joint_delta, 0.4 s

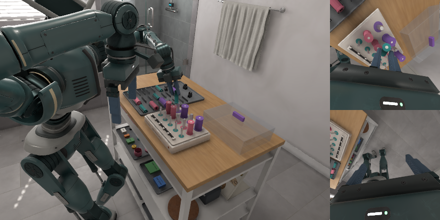R joints 147 52 -115 112 -51 99 -125, 349 -227 379, 0 0 -100, 0 -100 0, 110. L joints 102 65 -99 127 77 -81 145, 427 253 187, 33 4 -94, 93 -15 33, 20. Torso joints 404. Base. Camera 518 -667 662, -12 84 -53, 98 18 5

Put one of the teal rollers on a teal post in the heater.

R500501500501500499500500 L499266492458456392545480 B500500500
